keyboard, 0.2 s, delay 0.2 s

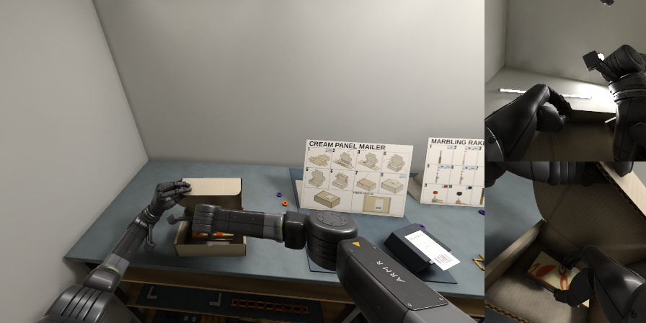R -112 607 426, 0 100 0, -1 0 100, 45, tips 15 15 124, 23 76 125, 6 76 125, -10 43 56, -22 42 50. L -187 442 462, 90 -14 42, 7 98 17, 0, tips 15 -43 124, 24 -53 125, 7 -56 126, -10 -43 56, -22 -41 51. Base. Head 0 35. Camera 650, 0 57 82, 100 0 0

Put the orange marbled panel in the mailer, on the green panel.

R> x15
